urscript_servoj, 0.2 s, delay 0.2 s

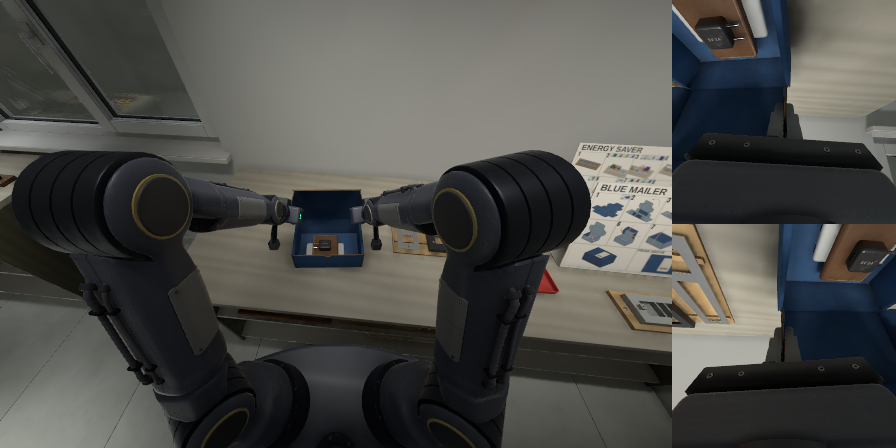R joints -50 37 -41 112 -1 5 6, 544 -88 964, 62 10 -78, -17 99 -1, 2. L joints -39 31 -36 114 3 4 -8, 543 145 963, 61 -11 -78, 18 98 1, 2. Torso joints 505. Base. Head 0 50. Camera 49 0 1514, 64 0 -77, 0 -100 0
servoj([-0.8664, 0.6412, -0.7106, 1.9533, -0.0155, 0.0844, 0.1068]) # right
rq_move(249) # right
servoj([-0.6721, 0.5335, -0.6286, 1.9843, 0.0517, 0.0784, -0.1379]) # left
rq_move(249) # left
set_torso([0.505])
set_base([0.000, 0.000, 0.0000])
set_head([-0.0004, 0.8744])

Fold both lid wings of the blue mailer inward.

servoj([-1.0918, 0.8141, -0.9234, 1.9058, 0.1175, 0.1709, 0.3289]) # right
rq_move(255) # right
servoj([-0.9751, 0.7128, -0.9122, 1.9657, 0.1918, 0.1103, 0.1075]) # left
rq_move(255) # left
set_base([0.000, 0.000, 0.0004])
set_head([0.0008, 0.8738])
